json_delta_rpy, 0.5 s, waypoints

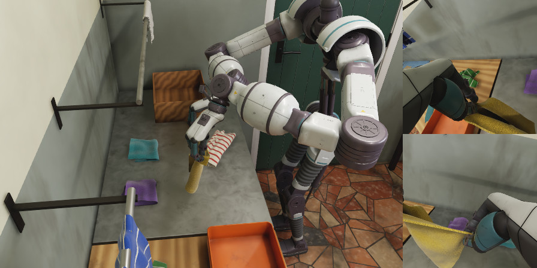R 577 230 1071, 21 36 -91, 98 -13 18, 0, tips 23 47 154, 30 66 155, 6 61 155. L 590 422 1119, 0 0 -100, -70 -71 0, 0, tips 22 -43 154, 34 -62 155, 6 -64 154. Base. Camera 666 1351 1913, -7 -79 -60, -100 10 -1

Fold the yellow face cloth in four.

{"right": {"position": {"x": 3.4, "y": -4.2, "z": 22.1}, "rotation": {"roll": -6.9, "pitch": -0.7, "yaw": 7.5}, "thumb": {"thumb_x": 0.9, "thumb_y": 24.2, "thumb_z": -8.9}, "index": {"index_x": -0.9, "index_y": -15.3, "index_z": -6.3}, "middle": {"middle_x": 0.9, "middle_y": -7.3, "middle_z": -4.0}}, "left": {"position": {"x": -4.4, "y": 5.9, "z": -18.1}, "rotation": {"roll": 0.0, "pitch": 0.5, "yaw": -2.0}, "thumb": {"thumb_x": 2.2, "thumb_y": -27.9, "thumb_z": -10.4}, "index": {"index_x": -4.6, "index_y": 17.9, "index_z": -7.8}, "middle": {"middle_x": 0.5, "middle_y": 7.2, "middle_z": -3.8}}, "base": {"forward": 0.1, "left": 0.0, "turn_left": 0.0}}
